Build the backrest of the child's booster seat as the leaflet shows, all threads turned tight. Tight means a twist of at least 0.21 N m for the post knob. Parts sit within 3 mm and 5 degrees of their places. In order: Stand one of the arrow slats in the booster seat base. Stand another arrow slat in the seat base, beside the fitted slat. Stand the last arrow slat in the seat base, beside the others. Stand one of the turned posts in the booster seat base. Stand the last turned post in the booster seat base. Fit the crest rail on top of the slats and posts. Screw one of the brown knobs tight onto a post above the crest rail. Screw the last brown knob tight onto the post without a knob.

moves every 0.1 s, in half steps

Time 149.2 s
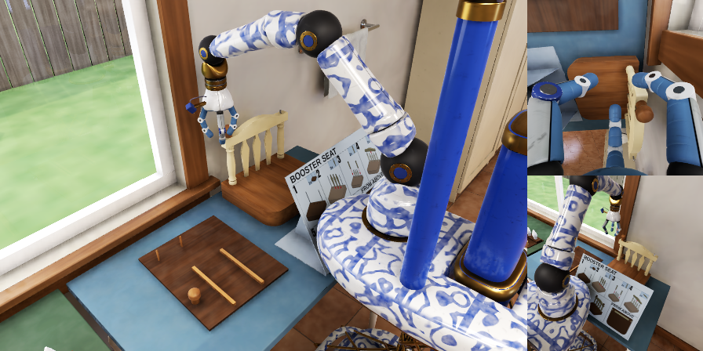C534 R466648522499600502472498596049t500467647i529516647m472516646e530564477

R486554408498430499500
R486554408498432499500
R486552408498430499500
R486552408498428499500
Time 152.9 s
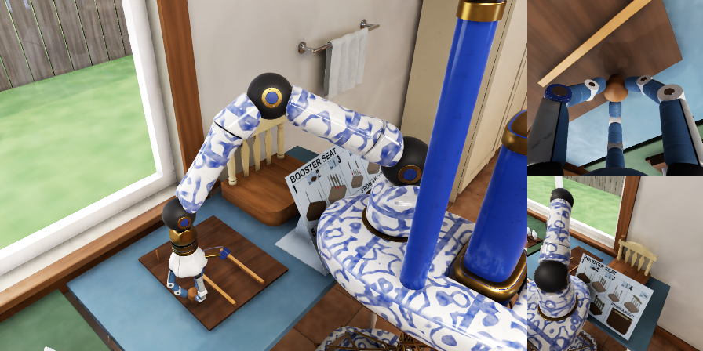C534 R451709431500600500464500407027t500479646i519511646m481511646e503589455

Ri498499500m501499500
Rt500505499i495497498m505497498
Rt500508497i490494496m510494496
R500496500t500509496i489494495m512494495
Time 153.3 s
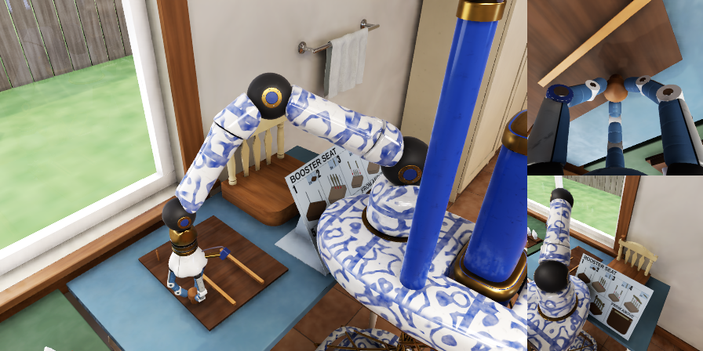C534 R451709431500600500463500407025t500480646i518511646m482510646e503589455

R500476500m511494495
R500456500
R502454501
R500462500
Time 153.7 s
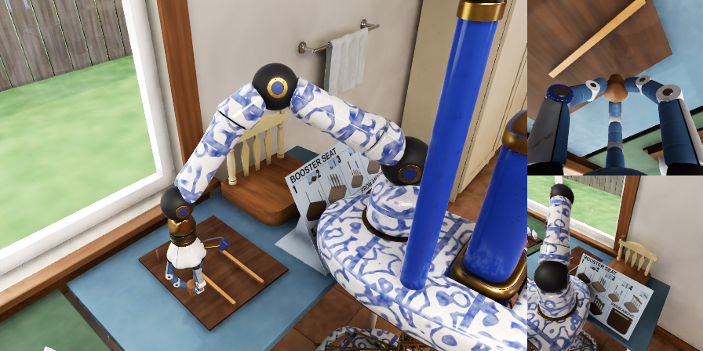C534 R451700431499600500464500407024t500480646i518511646m482510646e506584456

R498478499
hold
R500500500
hold
R501496503
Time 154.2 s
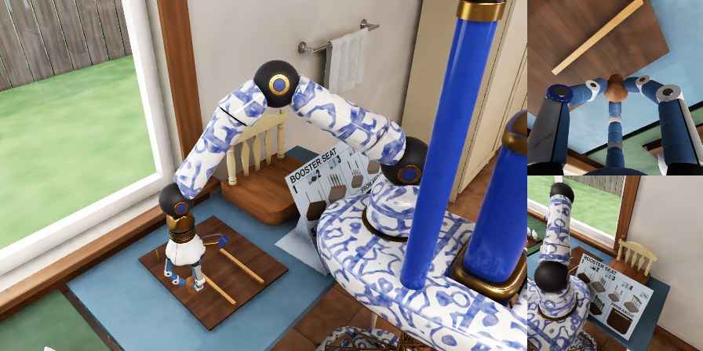C534 R451699431499600500464500407024t500480646i518511646m482510646e507583456

R504474512501498498500
R510450525
R520438550500498500500
R529436572500496500500
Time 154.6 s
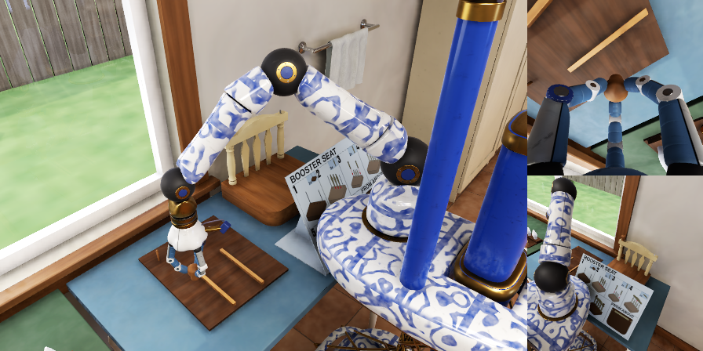C534 R453690437500600500465500406024t500480646i518511646m482510646e512576460

R533444586
R535452593498498499500
R536458596498498499500
R538462596501496498500
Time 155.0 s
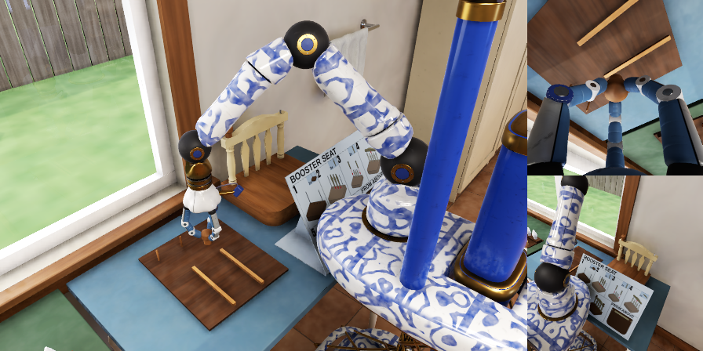C534 R461679458499600499467499406024t500480646i518511646m482510646e524567471

R536466596
R536468596501498498500
R537466598500498500500
R537466598500498500500
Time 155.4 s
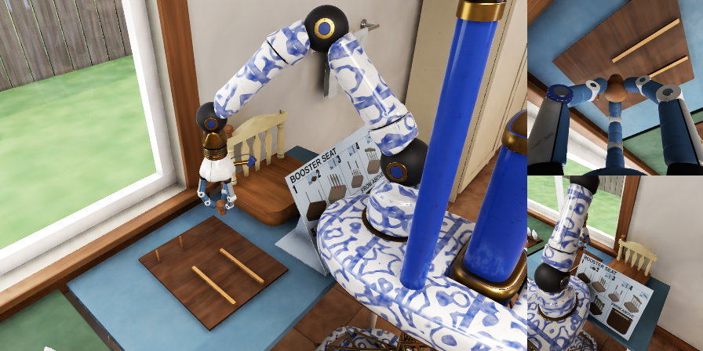C534 R470671479500600500469500405024t500480646i518511646m482510646e535561479

R537466598501498498500
R537466598501498498500
R538466596500496500500
R538464596
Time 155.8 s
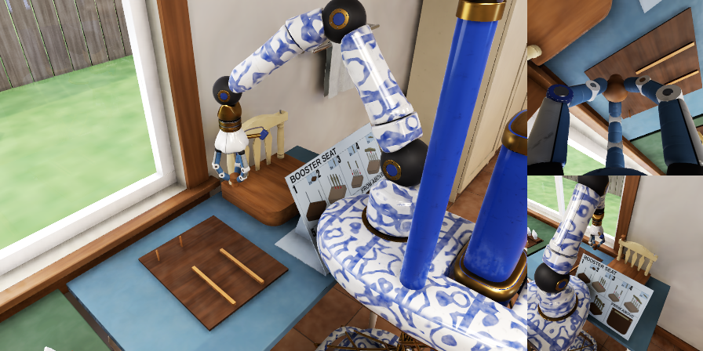C534 R478664501500600500471500404024t500481646i518511646m482510646e545559485

R536460596
R536460596501498498500
R536460594501496498500
R536460594502496501500
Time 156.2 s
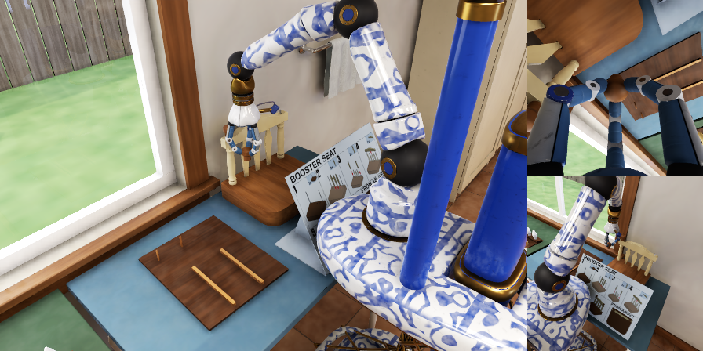C534 R486655522500600500473500404024t500481646i518511646m482510646e552558489

R536460594
R536462596500498500500
R535464598
R537466598501498498500
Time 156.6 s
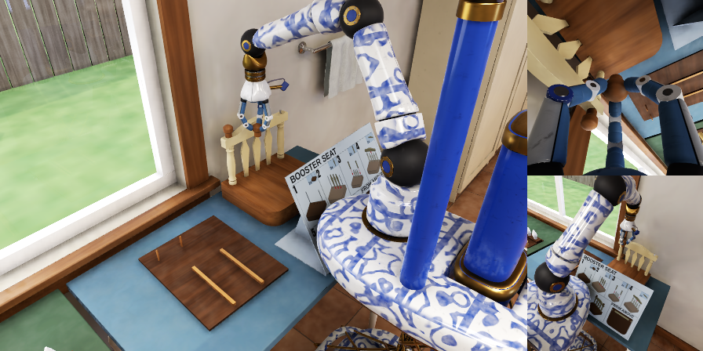C534 R495646543500600499475499403024t500481646i518511646m482510646e556561496

R537468598503496499500
R537472598m510495495
R536480600502498501500
R536488600502496501500
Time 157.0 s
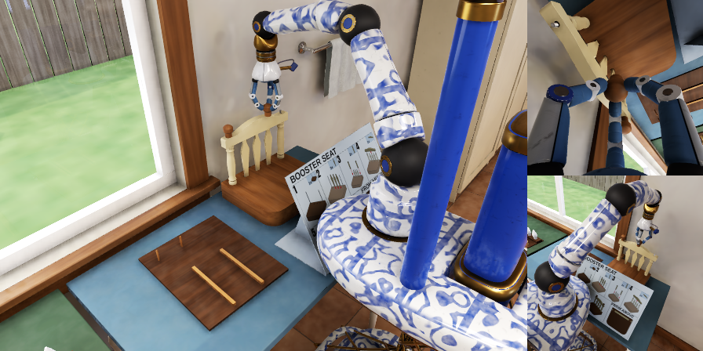C534 R503640565500600500477500403024t500481646i518511646m482510646e557569505

R534498599
R529506591501498498500
R521510571501498498500
R512510549
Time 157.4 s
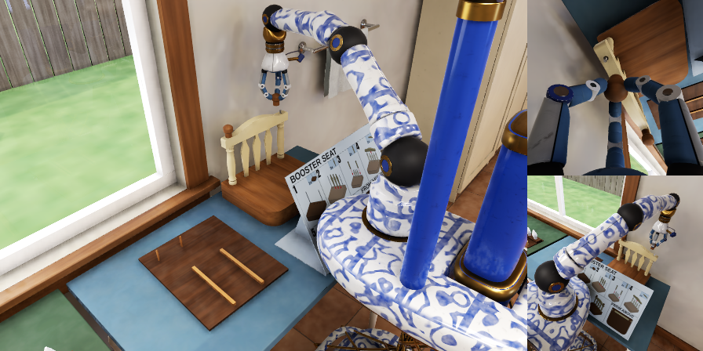C534 R510640585501600499479500402024t500481646i518511646m482510646e553584517

R506504524
R502502507502500501500
hold
hold
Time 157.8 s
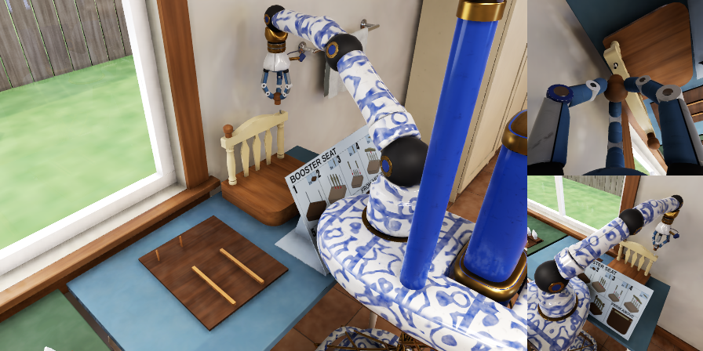C534 R511641588500600500479500402024t500481646i518511646m482510646e552587518

R508512503502500501500
R513524505
R513524505502502501500
R506520502
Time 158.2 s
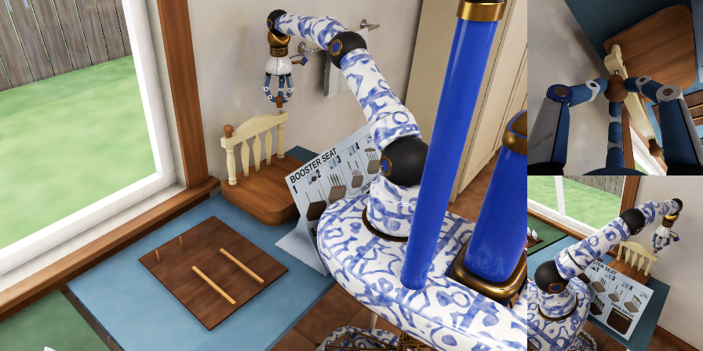C534 R513645589500600501478501402024t500481646i518511646m482510646e554586518

R503512499
hold
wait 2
R500500500
R499502502
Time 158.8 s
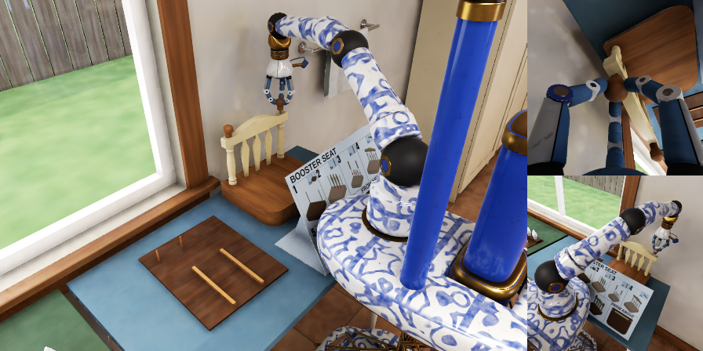C534 R513647589500600502478501402024t500481646i518511646m482510646e555585518

R501506503
R502508501
R501510498
R500510500
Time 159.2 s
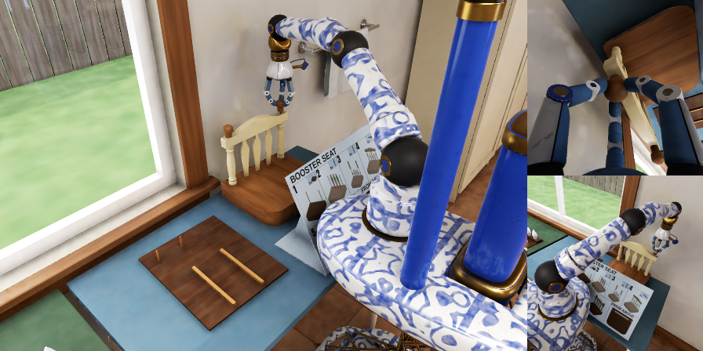C534 R513649589500600502478501402024t500481646i518511646m482510646e555586519

R500508500
R500506500
hold
hold
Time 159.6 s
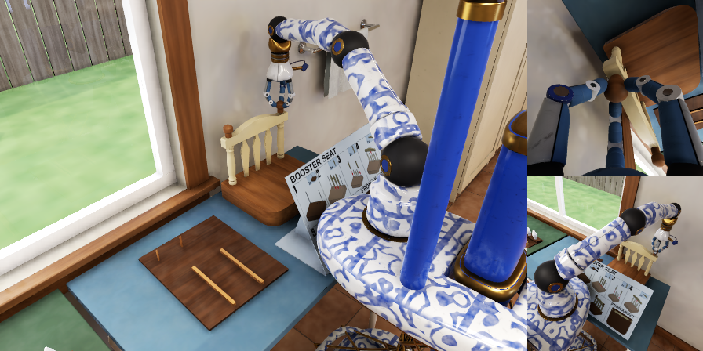C534 R513649589500600502478502402024t500481646i518511646m482511646e555586519

R500504500500516500500t500509496i487493494m512495495
R500504500500534500500t500511495i485491492m515493493
R500504500500554500500i484492492m515492493
R500504500499572502500t500511495
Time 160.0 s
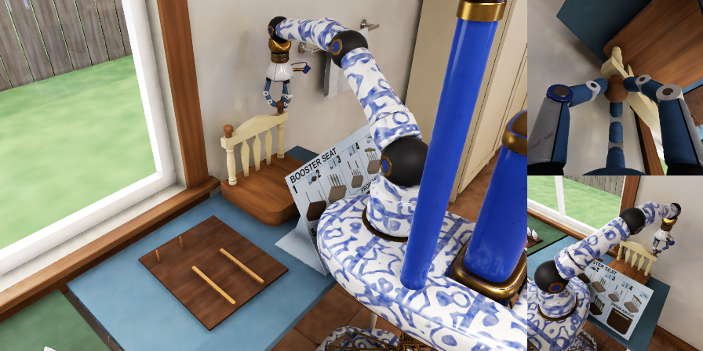C534 R513649589500600502449501414024t500481646i519510646m483511646e555585518

R500504500499588502500i483493492m514491493
R500504500500598500500
R498504499500602500500
R497504501500604500500
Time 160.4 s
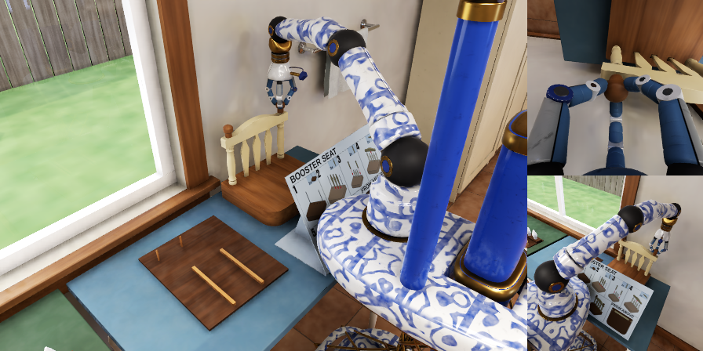C534 R514650589500600502405500470024t500481646i518510646m483511646e553584517

R497504501502604501500
R497504501501604503500
R499504502501604503500
R499504502499604502500
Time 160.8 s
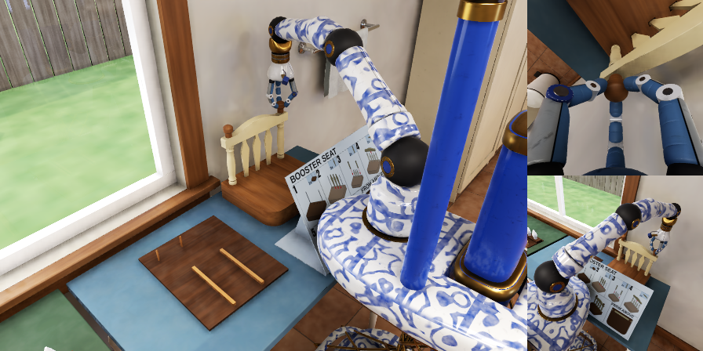C534 R514650588500600502411499546024t500481646i519509646m484511645e551583515

R497504501500602500500
R499502504502602501500i482494492m513491494
R499502504502604501500
R499502504501604503500
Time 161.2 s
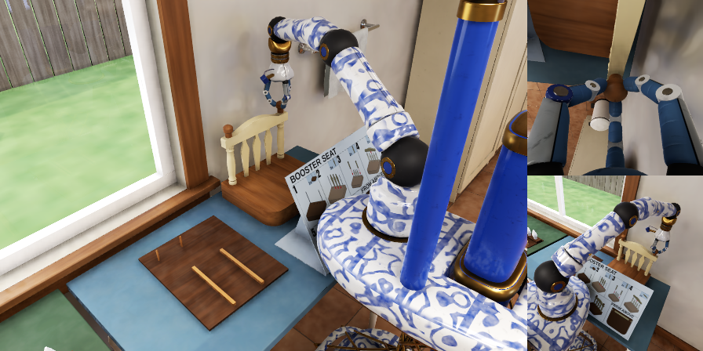C534 R513650588500600502469498595024t500480646i518509646m483510646e548583514

R499504504501602503500
R499502504502602501500
R501502504502604501500
R501502504501604503500
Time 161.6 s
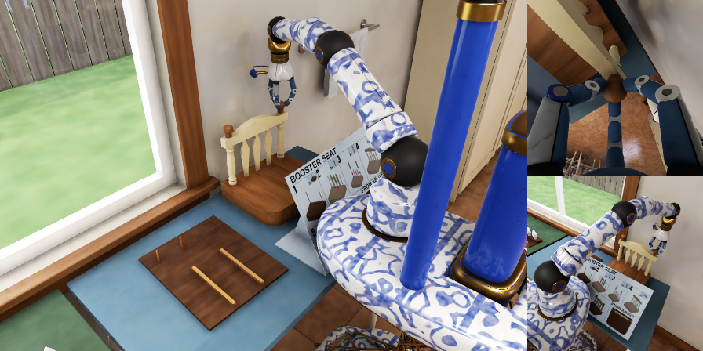C534 R513650588500600502545498589024t500480646i518509646m482510646e545584513

R501502503501604503500i484495492m514492493
R501502503502604501500
R501502504502602501500
R501502504502602501500
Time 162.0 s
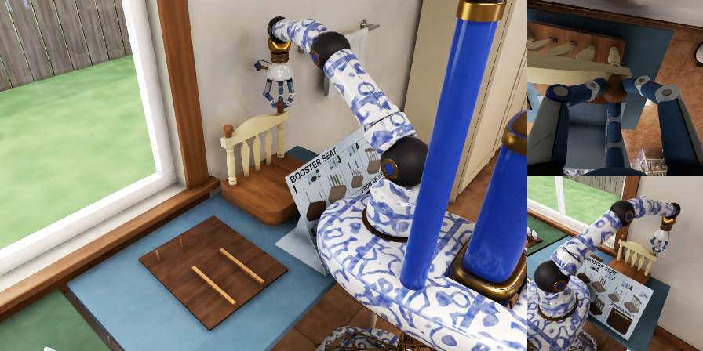C534 R513650588500600502595499533024t500480646i517510646m482509646e542584512

R501502503502604501500
R501502503502604501500
R501502503501604503500
R501502503501604503500
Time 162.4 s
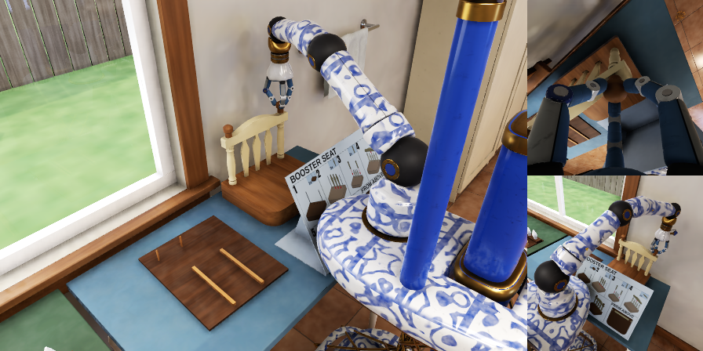C534 R513650588500600502590501456024t500481646i517511646m481510646e540585511

R501502503502602501500
R501500503500598500500
R501500503500576500500i486493492m516492492
R502502501502550501500
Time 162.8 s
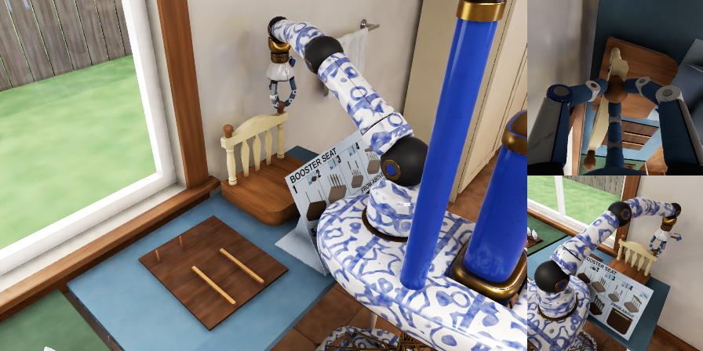C534 R513650589500600501547501412024t500481646i517511646m482510646e538586511

R502502501500540500500e476514491
R501500503500530500500e463526491
R499498502503514499500
hold
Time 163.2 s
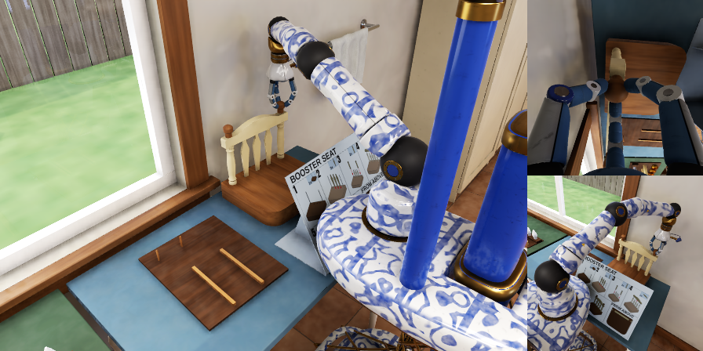C534 R513650589500600502531502405024t500481646i517511646m482511646e533589509

hold
R502500501500498500500t500506497i491495496m509495496
R502500501500494500500t500501500i499500500m501499500
R501500503501482498500t500499500i501500500m499500500
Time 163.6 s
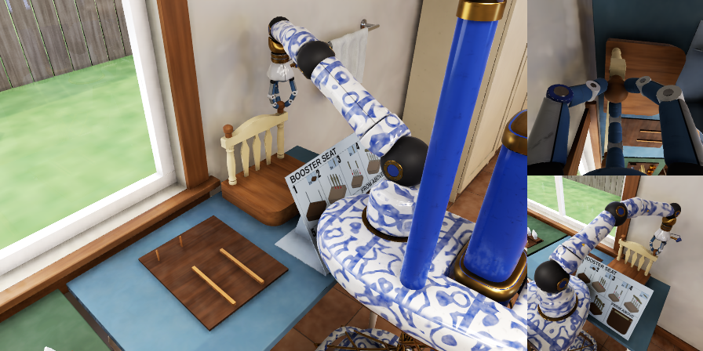C534 R513650589500600502535502406026t500481646i518512646m481511646e533589509

R501500503501466498500t500499500i502501500m499501500
R500502500499446497500t500498500m499501500
R501502498499428497500t500497500i503501500m500502500
R500500500500410500500t500497500i502501500m499502499
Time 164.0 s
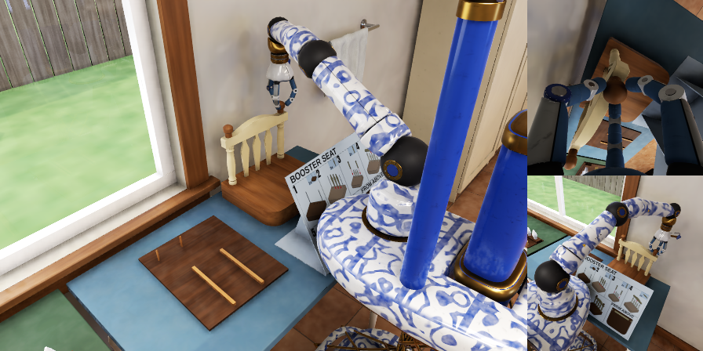C534 R513650589500600502573501432031t500478646i520513646m478512647e534588509

R500498500500398500500
R500500500499394497500
R500500500499392497500t500499500
R500500500498392499500t500498500i501500500
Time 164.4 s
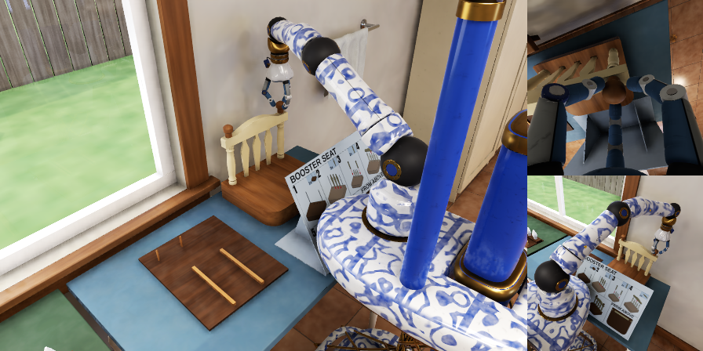C534 R513650589500600502600499506033t500476646i521513646m478513646e536587510

R501500498498392499500m500500501
R500500500501392498500t500498501i502500501e504494499
R500500500501392498500m500500501
R500500500499392497500
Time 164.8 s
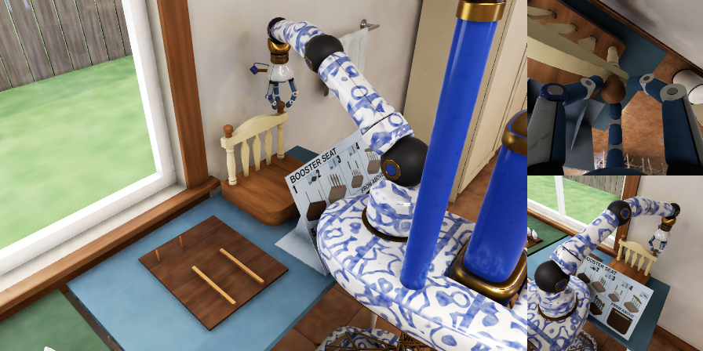C534 R513650589500600502563498578036t500474647i523513647m477514647e538585510

R502498501498392499500
R500498500498392499500
R501500498499392497500
R500500500499390497500
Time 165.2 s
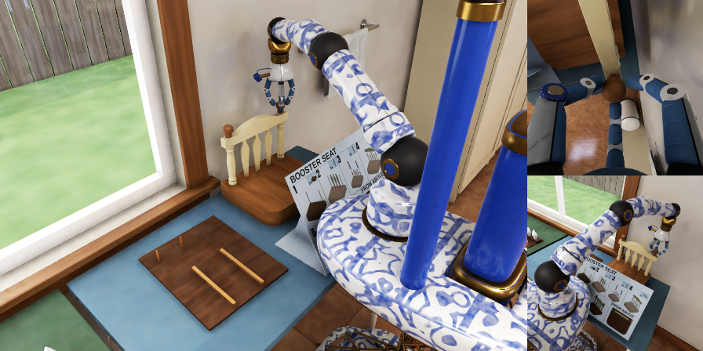C534 R513650589500600502485498599036t500474647i523513647m477514647e541584511

R500500500498392499500
R500500500498392499500
R500500500501392498500
R500500500501392498500
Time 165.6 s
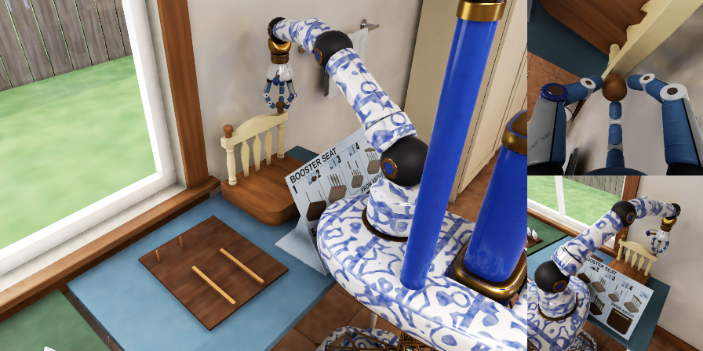C534 R513650589500600503417499556036t500474647i523513647m477514647e544584512

R501500498498392499500
R500500500498392499500
R500500500499392497500
R500500500501390498500
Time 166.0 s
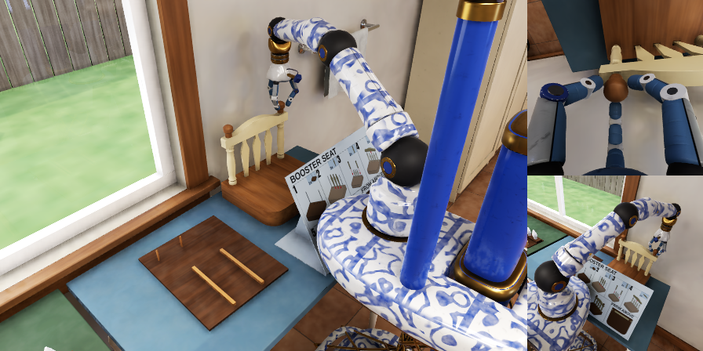C534 R513650589500600502403500477036t500474647i523513647m477514647e547584514

R500500500500392500500
R501500498498392499500
R500500500499392497500
R500500500501392498500
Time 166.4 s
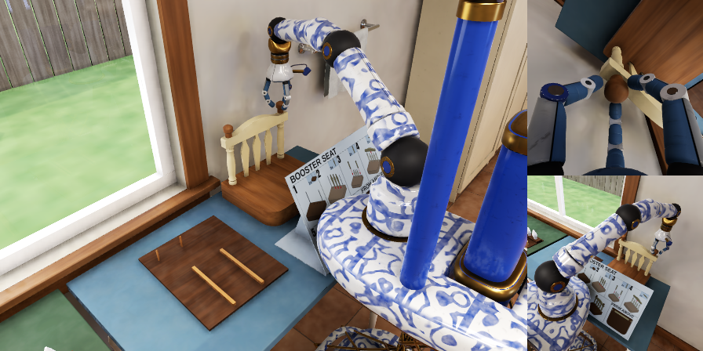C534 R513650589500600501452501413036t500474647i523513647m477514647e550584516

R500500500500394500500
R500498500500410500500
R500500500501432498500
R501500498500462500500e496498499
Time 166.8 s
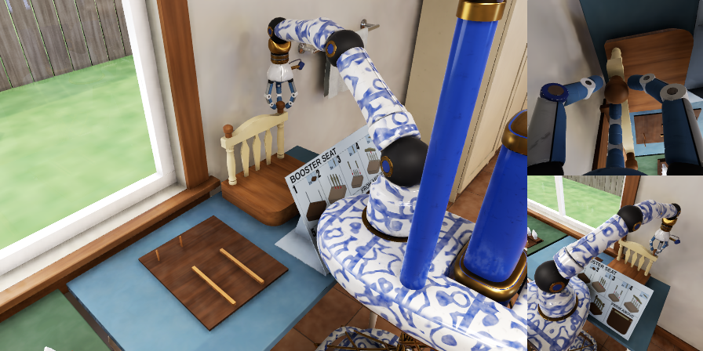C534 R513650589500600502510502401036t500474647i523513647m477514647e552585516

R500500500500488500500
R500500500500498500500
R500500500
Rt500504500i497498500m503498500
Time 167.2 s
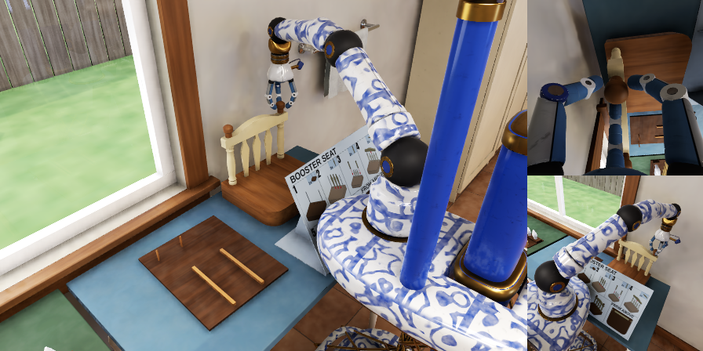C534 R513650589500600502513502401036t500474647i523513647m477514647e551585516

R500500500500502500500t500506500i495497500m505497500
R500500500500508500500t500506500
R500498500500520500500t500502499i498499499m502498499
R500498500500534500500t500504498i494496497m506496497
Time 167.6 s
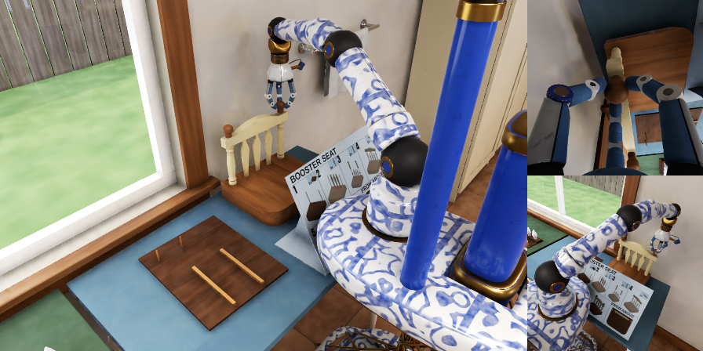C534 R513650589500600502502502400028t500479647i520511647m481512647e551585516

R500500500500552500500t500509496i487493494m512492494
R500500500500572500500t500512495i483491492m516490492
R500498500502590501500t500511495i483493492m515490492
R500498500501602503500
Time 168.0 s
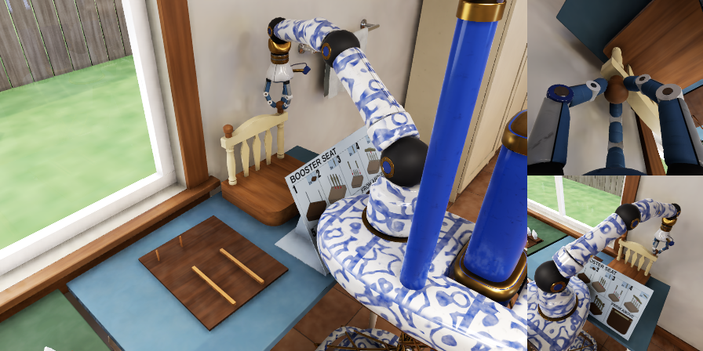C534 R513650589500600502446501416025t500481646i519509646m483511646e549584515

R500498500501608503500
R500498500499608502500
R499498502500608500500
R499498502502608501500
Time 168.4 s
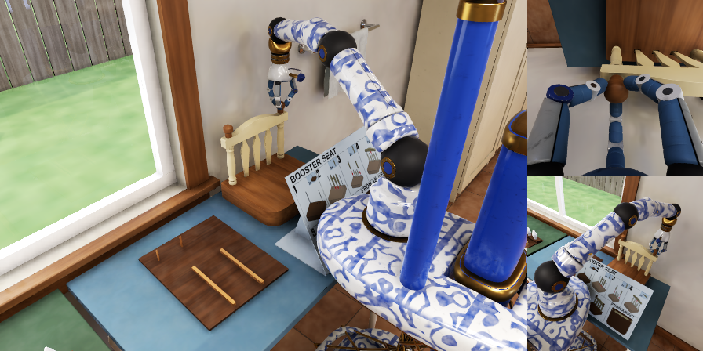C534 R514650589500600501402500483024t500481646i520509646m483511646e547584514

R499498502502610501500
R499498502501610503500i482495492m513490493
R499498502501608503500
R499498502502608501500
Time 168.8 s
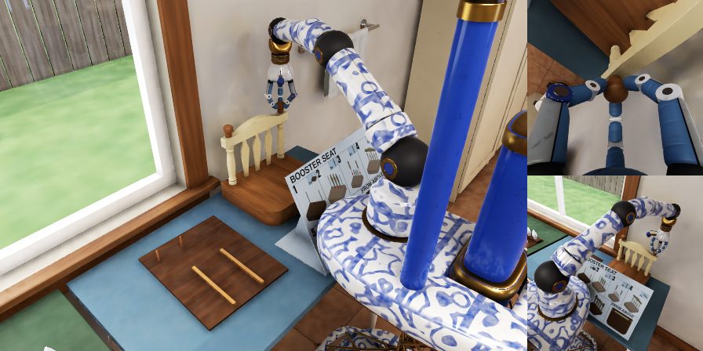C534 R513650588500600502421499561024t500480646i519509646m483510646e544584512

R499498504502610501500
R499498504501608503500
R501496504501608503500
R501496504502608501500
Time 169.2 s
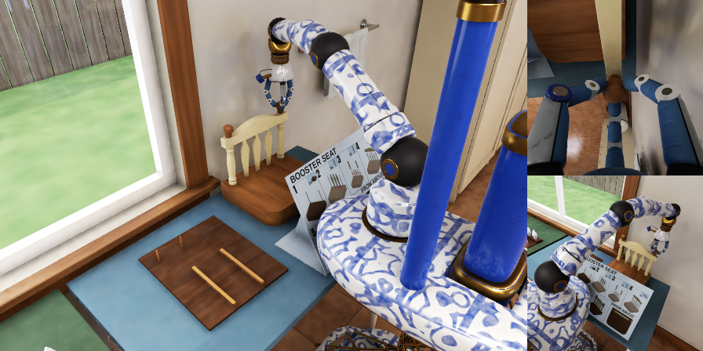C534 R513651588500600501491499600024t500479646i518508646m482509646e542585511

R501496504502608501500i483497492
R501496503502610501500
R501496503502610501500t500513494i485496493m515492492
R503496503502608501500
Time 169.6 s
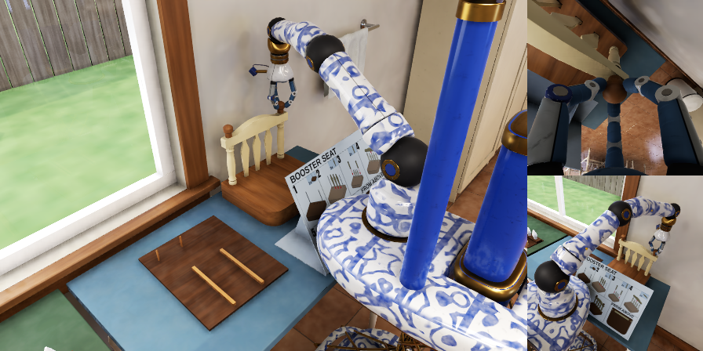C534 R513651588500600501568499573024t500480646i517510646m481509647e539586511

R503496503502608501500
R501496503502608501500
R501496503504610501500
R503496503502608501500i487494493m517492491
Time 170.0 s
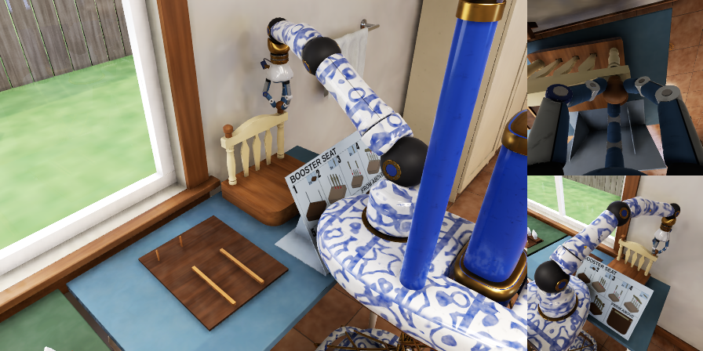C534 R513651588500600502600500499024t500480646i516511646m480509647e537587510

R503496503502608501500
R502496501502610501500
R502496501501608503500t500511495i488493494
R502496501501606503500e486508497
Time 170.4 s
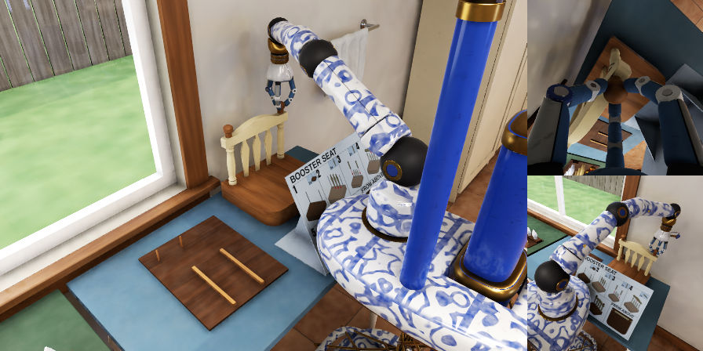C534 R513651589500600501568501426024t500481646i517510646m481511647e535588509

R502496501502590501500
R501496503502570501500
R502496501500540500500i486492493
hold
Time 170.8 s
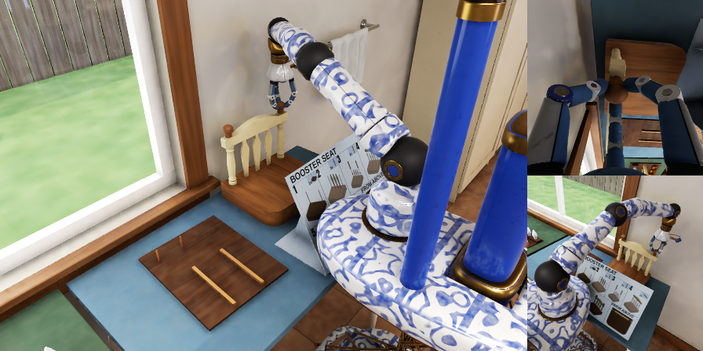C534 R513651589500600501530501405024t500481646i518510646m481511647e533589509

hold
R502496501500496500500t500507497i489494495m513492494
R502498501500492500500t500503499i496498498m504497498
R502498501500482500500t500499500i501500500m500501500
